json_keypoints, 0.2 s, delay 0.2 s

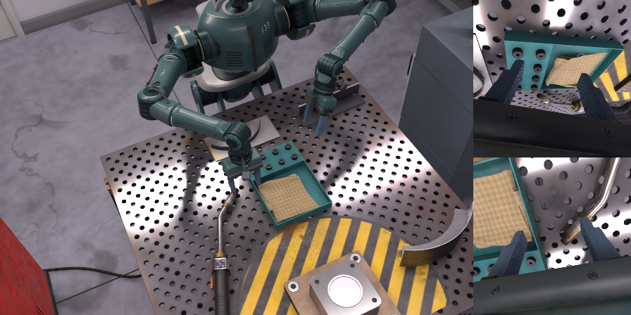R 574 -225 986, 12 -1 -99, 1 -100 1, 70. L 467 61 1001, 24 -38 -89, 97 1 25, 70. Base. Camera 1464 -525 2322, -59 19 -79, 40 92 -8
{"right": {"points": [559.6, -223.9, 1105.3, 573.2, -180.1, 985.7, 573.9, -269.8, 986.6]}, "left": {"points": [438.7, 106.6, 1108.1, 510.7, 61.6, 1012.0, 423.1, 60.5, 989.5]}, "base": [0.0, 0.0, 0.000]}

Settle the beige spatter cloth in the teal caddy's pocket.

{"done": true}
